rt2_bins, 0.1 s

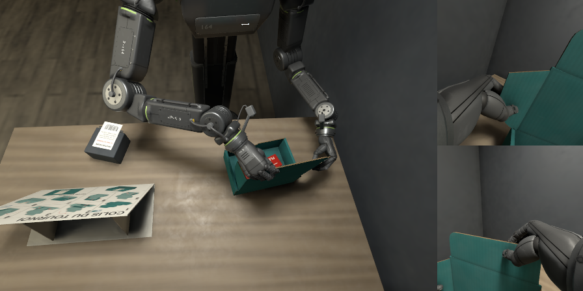R 564 57 295, 22 72 -66, 94 3 34, 0, tips 13 35 103, 18 46 105, 3 43 104, -11 40 102, -23 42 92. L 533 255 146, 51 -74 -44, -84 -54 -7, 0, tips 13 -33 104, 19 -42 105, 4 -43 104, -13 -42 103, -23 -40 92. Base. Camera 718 -141 829, -41 11 -90, 16 99 4

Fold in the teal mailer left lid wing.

0 128 128 128 128 128 128 255 128 128 128 128 128 128 128 128 128 128 128 128 128 128 128 127 127 128 128 128 141 253 128 128 128 128 128 128 128 128 128 128 128 128 128 128 128 128 128 128
